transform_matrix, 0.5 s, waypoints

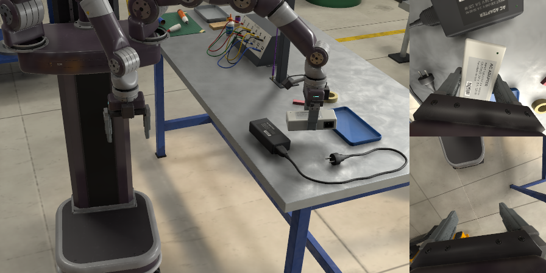R 406 81 118, 0 0 -100, 0 100 0, 94. L 341 654 66, 2 1 -100, -97 24 -2, 69. Camera 1734 -12 955, -82 19 -54, 22 98 2
right matrix: -1.000 0.000 -0.002 0.406 0.000 1.000 -0.002 0.081 0.002 -0.002 -1.000 0.118; gripper: 0.094
left matrix: -0.238 -0.971 0.018 0.341 -0.971 0.238 0.008 0.654 -0.012 -0.015 -1.000 0.066; gripper: 0.069

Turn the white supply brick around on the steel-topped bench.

right matrix: -1.000 0.000 -0.001 0.406 0.000 1.000 -0.001 0.081 0.001 -0.001 -1.000 0.118
left matrix: -0.823 -0.568 0.005 0.332 -0.568 0.823 0.007 0.650 -0.008 0.003 -1.000 0.049; gripper: 0.059
